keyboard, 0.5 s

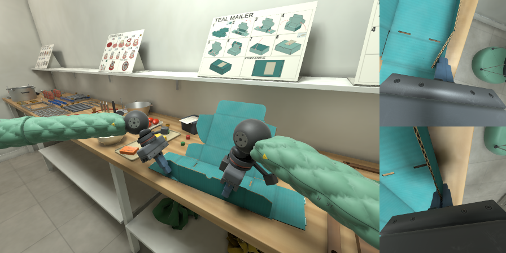R 102 390 404, -21 97 13, -51 1 -86, 3. L -96 393 524, 49 84 -23, -48 4 -88, 0. Base. Camera 1229, -1 39 92, 100 3 0

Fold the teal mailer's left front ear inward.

R> x2 L> d68 w4 k3 e2 j1
